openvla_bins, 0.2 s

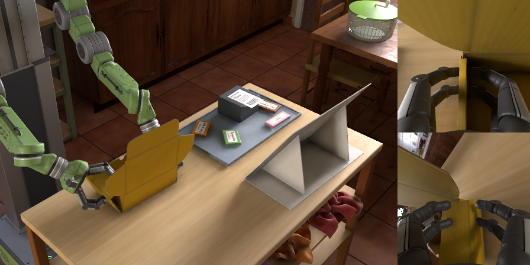R -254 175 1433, 84 46 30, -49 87 6, 40, tips 18 -28 131, 18 28 130, -18 29 131, -18 -29 131. L -88 131 1594, 41 91 11, -73 39 -56, 5, tips 20 10 128, 18 -11 132, -18 -10 131, -18 10 130. Base. Camera 1068, 3 -81 -59

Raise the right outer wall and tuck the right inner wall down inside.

139 123 137 124 125 132 81 128 128 128 128 128 128 128 128 128 128 128 128 128 128 128 128 128 128 0 128 128 128 128 128 128 128 128 128 128 128 128 128 128 128
